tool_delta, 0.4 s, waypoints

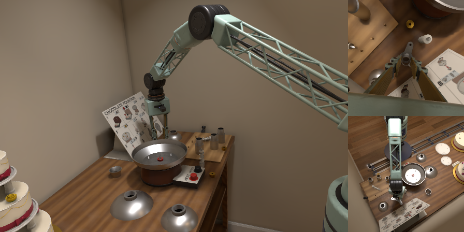R -119 605 1331, 0 100 0, -95 0 -32, 35. Camera 665, -2 33 94, 100 7 0

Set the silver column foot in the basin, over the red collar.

R518505373500500500488
